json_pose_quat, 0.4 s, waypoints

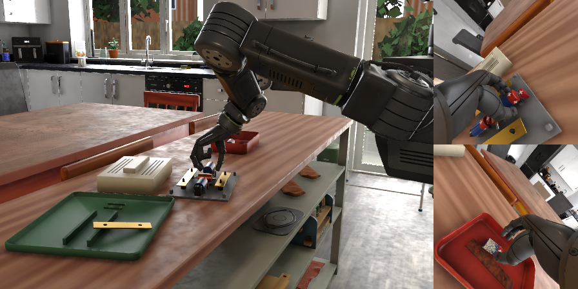R 708 -159 58, 1 0 -100, 88 48 1, 34, tips 13 16 105, 20 63 105, 5 63 105, -8 34 55, -18 33 50. L 537 148 37, -1 2 -100, -86 -51 0, 31, tips 12 -17 104, 19 -61 106, 5 -61 105, -8 -34 53, -18 -33 47. Camera -144 932 346, 62 -75 -23, -76 -64 1
{"right": {"position": [0.708, -0.159, 0.058], "rotation": [0.001, 0.509, 0.861, 0.003], "gripper": 0.034, "thumb": [0.013, 0.016, 0.105], "index": [0.020, 0.063, 0.105], "middle": [0.005, 0.063, 0.105], "ring": [-0.008, 0.034, 0.055], "little": [-0.018, 0.033, 0.050]}, "left": {"position": [0.537, 0.148, 0.037], "rotation": [0.005, -0.868, 0.496, 0.007], "gripper": 0.031, "thumb": [0.012, -0.017, 0.104], "index": [0.019, -0.061, 0.106], "middle": [0.005, -0.061, 0.105], "ring": [-0.008, -0.034, 0.053], "little": [-0.018, -0.033, 0.047]}}

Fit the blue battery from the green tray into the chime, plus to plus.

{"right": {"rotation": [0.002, 0.509, 0.861, 0.003]}, "left": {"position": [0.537, 0.149, 0.045], "ring": [-0.008, -0.034, 0.055], "little": [-0.018, -0.033, 0.050]}}
